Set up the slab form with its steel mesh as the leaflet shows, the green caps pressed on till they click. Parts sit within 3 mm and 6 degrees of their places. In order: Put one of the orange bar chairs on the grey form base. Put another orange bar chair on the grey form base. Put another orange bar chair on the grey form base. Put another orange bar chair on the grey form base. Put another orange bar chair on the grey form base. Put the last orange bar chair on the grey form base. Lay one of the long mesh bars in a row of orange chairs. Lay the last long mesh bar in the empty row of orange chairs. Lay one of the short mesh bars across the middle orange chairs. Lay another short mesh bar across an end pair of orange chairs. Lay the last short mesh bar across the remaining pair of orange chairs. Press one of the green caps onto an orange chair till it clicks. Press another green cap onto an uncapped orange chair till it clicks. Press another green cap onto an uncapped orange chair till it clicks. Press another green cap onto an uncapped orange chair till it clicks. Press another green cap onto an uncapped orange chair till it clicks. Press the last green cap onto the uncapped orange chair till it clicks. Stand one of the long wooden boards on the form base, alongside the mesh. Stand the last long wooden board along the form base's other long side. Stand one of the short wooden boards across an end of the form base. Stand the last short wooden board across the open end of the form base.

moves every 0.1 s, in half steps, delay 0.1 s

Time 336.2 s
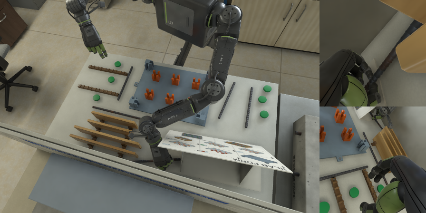C563 R409681417500600500541500409049t515515624i523579625m507578625r490540566l479539559e393655509 L489729292545589500499501600001t518465606i518443608m506455563r490457556l478459551e537674350

L502500501t500503501i499497500
Lt500505500i499495500
L502492501500500503500t500508500i499491500m500501505r500502504l500500503
L499482502499500504500t499508501i499491500m500502507l500501503
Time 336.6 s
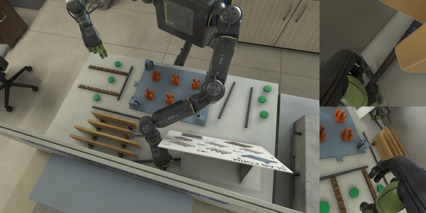C563 R409681417500600500541500409049t515515624i523579625m507578625r490540566l479539559e393655509 L489729292545589500499500600005t518468606i518440607m506455563r490457556l478459551e536674350

L489474502500500510500t499502500i499495500m500501509r500502507l501502506
L475474504501500516500i500499500r500500504l500501503
L459476502499500522500i500502500m500499504r500500504
L444480502500500527500t500499500r500500502l500500502
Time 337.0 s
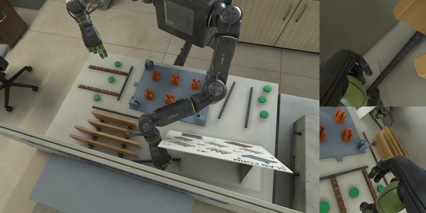C563 R409681417500600500541500409049t515515624i523579625m507578625r490540566l479539559e393655509 L486725293539592500499500600014t517473606i517432608m506457572r490459562l478460556e537673349

L440484501499500532500r500500502
L443490501498500533500r500500502
L448494500499500532500m500500501l501500502
L457496498500500527500r500501501e490498503
